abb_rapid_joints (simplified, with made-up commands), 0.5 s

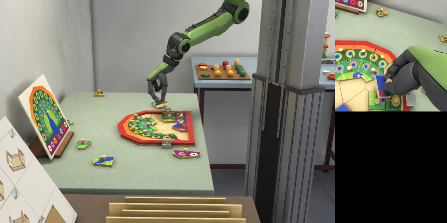R joints -31 18 106 -52 66, 271 -267 873, 0 31 -95, 65 -73 -24, 4, tips 15 38 125, 24 58 126, 7 56 125, -11 42 57. Torso joints 935. Base. Camera 1057 1159 1404, -47 -82 -34, -87 50 1
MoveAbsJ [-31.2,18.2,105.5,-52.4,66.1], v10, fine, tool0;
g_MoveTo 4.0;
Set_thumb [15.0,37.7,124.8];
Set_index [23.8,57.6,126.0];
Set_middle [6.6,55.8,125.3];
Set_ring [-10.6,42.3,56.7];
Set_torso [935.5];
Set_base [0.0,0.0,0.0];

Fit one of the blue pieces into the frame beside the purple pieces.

MoveAbsJ [-35.7,10.1,102.1,-27.6,30.7], v200, fine, tool0;
g_MoveTo 0.0;
Set_thumb [15.9,45.8,122.5];
Set_index [23.0,52.0,124.3];
Set_middle [6.6,53.6,124.2];
Set_ring [-10.6,42.4,56.7];
